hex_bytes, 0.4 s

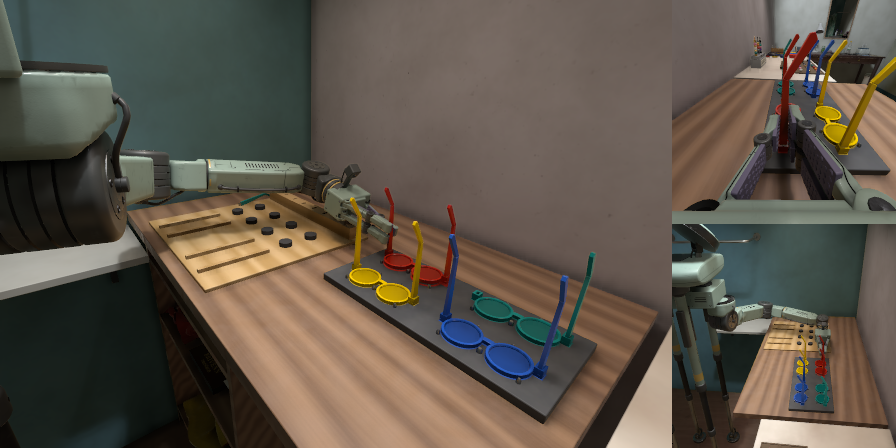R 107 266 638, 63 21 -75, -76 -3 -65, 10. Base. Camera 1135, 1 37 93, 100 -3 0

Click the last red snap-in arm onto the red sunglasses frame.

7EA7FF8118017DF801D5A800800800
